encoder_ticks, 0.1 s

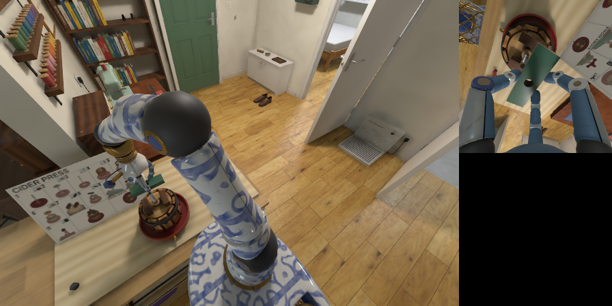R joints -21 23 3 101 -1 56 25, 472 186 289, 0 0 -100, 100 0 0, 39, tips 0 -35 147, 21 12 146, -20 12 146. Torso joints 595. Base. Camera 5 108 856, 55 -36 -75, -55 -83 0
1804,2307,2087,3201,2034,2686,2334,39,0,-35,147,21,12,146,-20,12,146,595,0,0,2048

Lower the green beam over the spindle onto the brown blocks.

1791,2297,2092,3228,2033,2681,2348,24,0,-23,143,20,5,144,-20,4,144,595,0,0,2048
